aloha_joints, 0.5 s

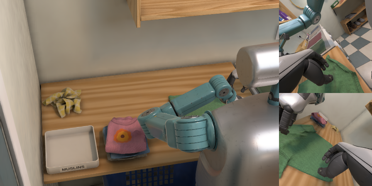R joints 61 34 -48 87 82 -77 -37, 525 -140 112, -1 1 -100, 25 97 1, 27, tips 15 26 125, 21 68 125, 4 68 125. L joints 58 15 -68 114 56 -75 5, 351 -71 102, 0 0 -100, -18 98 0, 27, tips 15 -26 124, 21 -68 125, 4 -68 126. Torso joints 332. Base. Camera -731 571 1234, 75 -16 -64, -20 -98 1
[1.017, 0.269, -1.184, 1.988, 0.970, -1.312, 0.090, 0.28, 0.015, -0.026, 0.124, 0.021, -0.068, 0.125, 0.004, -0.068, 0.126, 1.056, 0.591, -0.832, 1.511, 1.423, -1.336, -0.653, 0.28, 0.015, 0.026, 0.125, 0.021, 0.068, 0.125, 0.004, 0.068, 0.125, 0.332, 0.000, 0.000, 0.000]

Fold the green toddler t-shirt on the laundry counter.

[1.017, 0.269, -1.182, 1.980, 0.974, -1.308, 0.084, 0.28, 0.015, -0.026, 0.124, 0.021, -0.068, 0.125, 0.004, -0.068, 0.126, 1.057, 0.587, -0.833, 1.500, 1.423, -1.335, -0.659, 0.28, 0.015, 0.026, 0.125, 0.021, 0.068, 0.125, 0.004, 0.067, 0.125, 0.332, 0.027, -0.002, 0.000]
